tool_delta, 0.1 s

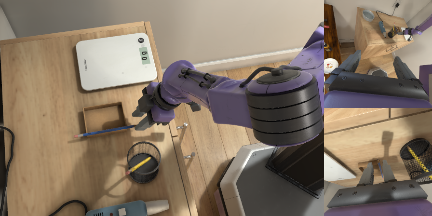R 1 896 382, -45 89 -8, 21 2 -98, 29. L 388 631 -92, -68 64 37, 22 -30 93, 94. Camera 952, 6 90 42, 100 -7 0

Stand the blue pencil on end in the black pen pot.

R501500529499499499500 L500500500
